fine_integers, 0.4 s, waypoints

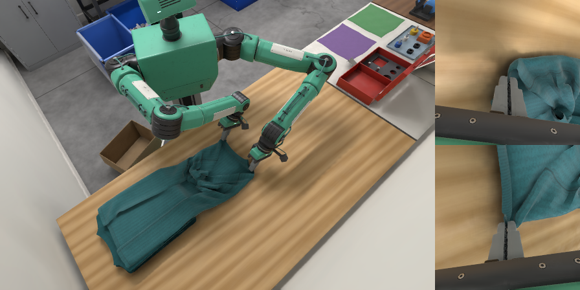R 353 110 851, 18 -44 -88, 34 -82 47, 2. L 551 180 854, 17 -44 -88, 33 -82 47, 2. Base. Camera 1004 -48 1900, -51 9 -86, 29 95 -7
35332,10981,85068,26067,5161,1267,199,55063,17957,85422,26072,5011,1231,202,0,0,0

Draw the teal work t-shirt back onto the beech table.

35200,11231,84268,26068,5169,1257,77,54930,18207,84822,26108,5019,1298,54,-3,0,4
